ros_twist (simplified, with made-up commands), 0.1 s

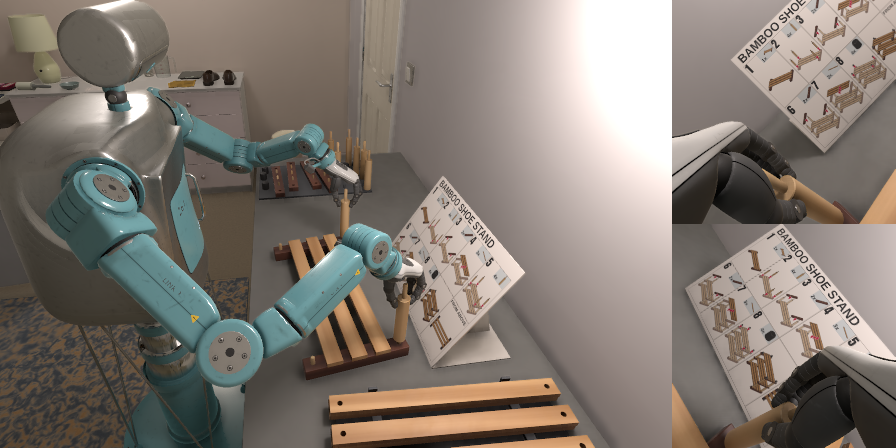R 582 -235 165, 4 -2 -100, 93 35 3, 17, tips 15 30 124, 21 60 124, 5 64 125. L 547 188 166, -1 -3 -100, -99 14 0, 19, tips 14 -28 124, 21 -63 125, 4 -63 125. Base. Camera 326 -810 767, 16 82 -55, 98 -19 0

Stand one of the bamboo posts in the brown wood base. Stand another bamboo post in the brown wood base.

right_twist: {linear: {x: 0.005, y: 0.000, z: -0.019}, angular: {x: 0.00, y: 0.00, z: 0.00}}
right_gripper: {position: 0.002}
right_thumb: {thumb_x: 0.000, thumb_y: 0.000, thumb_z: 0.000}
right_index: {index_x: 0.000, index_y: 0.000, index_z: 0.000}
right_middle: {middle_x: 0.000, middle_y: 0.000, middle_z: 0.000}
left_twist: {linear: {x: 0.000, y: 0.000, z: 0.000}, angular: {x: 0.00, y: 0.00, z: 0.00}}
left_gripper: {position: 0.005}
left_thumb: {thumb_x: 0.000, thumb_y: 0.000, thumb_z: 0.000}
left_index: {index_x: 0.000, index_y: 0.000, index_z: 0.000}
left_middle: {middle_x: 0.000, middle_y: 0.000, middle_z: 0.000}
cmd_vel: {linear: {x: 0.000, y: 0.000}, angular: {z: 0.00}}
